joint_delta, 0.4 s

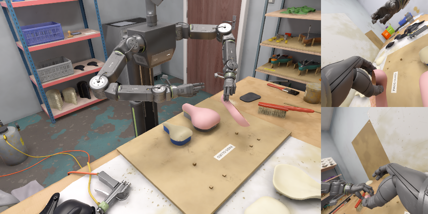R joints 26 65 -43 116 -13 13 144, 486 -133 351, 3 97 -23, 95 5 30, 58, tips 13 4 104, 20 74 105, 5 74 105, -9 34 55, -18 33 50. L joints 92 35 -120 92 18 4 69, 574 24 235, 22 -36 -91, -43 80 -42, 27, tips 13 -17 104, 20 -55 106, 5 -58 105, -9 -35 48, -18 -34 43. Torso joints 890. Base. Camera 1064 -960 831, -62 60 -51, 72 69 -6

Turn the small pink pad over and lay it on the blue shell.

R505401494478519469498500t500501500i500500500m500500500r500500500l501500499 L398612701667590352610485t501487497i499507498m500506498r500500500l501501501 B500500500
